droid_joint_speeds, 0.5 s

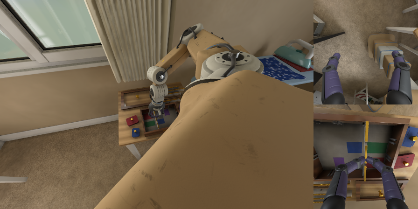R joints 78 64 -116 127 -58 -27 100, 239 -345 68, 5 4 -100, 70 72 7, 0, tips 0 -8 145, 0 7 146. L joints 125 44 -107 122 -84 24 -105, 330 290 320, 0 0 -100, 0 -100 0, 126, tips 0 75 146, 0 -74 147. Torso joints 555. Base. Head -58 54. Camera 56 -63 655, 31 -50 -81, -85 -53 0

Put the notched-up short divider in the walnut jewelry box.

[-0.08, -0.03, -0.01, -0.08, 0.09, -0.04, -0.07, 1.00, 0.000, 0.000, 0.000, 0.000, 0.000, 0.000, 0.00, 0.00, 0.00, 0.00, 0.00, 0.00, 0.00, 0.00, 0.000, 0.000, 0.000, 0.000, 0.000, 0.000, 0.000, 0.000, 0.000, 0.000, 0.00, 0.00]
